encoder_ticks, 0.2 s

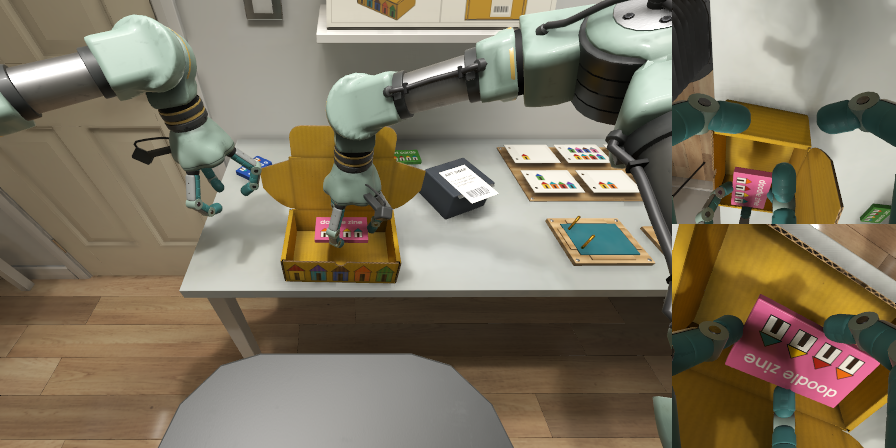R joints 111 11 -119 92 133 -78 4, 501 -26 94, 0 0 -100, 2 100 0, 63, tips 0 -39 146, 34 19 146, -35 20 146. L joints 101 41 -94 96 136 -104 -52, 519 194 151, -1 -14 -99, 75 65 -10, 49, tips 0 32 133, 28 -16 134, -28 -16 133. Torso joints 275. Base. Head 0 47. Camera 106 1 530, 68 0 -74, 0 -100 0
3311,2175,691,3098,3563,1165,2097,63,0,-39,146,34,19,146,-35,20,146,3194,2516,978,3136,3594,866,1458,49,0,32,133,28,-16,134,-28,-16,133,275,0,0,2048,2048,2583

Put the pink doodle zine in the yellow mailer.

3300,2174,687,3098,3549,1174,2098,48,0,-32,144,20,15,143,-21,16,143,3194,2516,978,3136,3594,866,1458,50,0,33,134,29,-17,134,-29,-17,134,275,0,0,2048,2047,2583
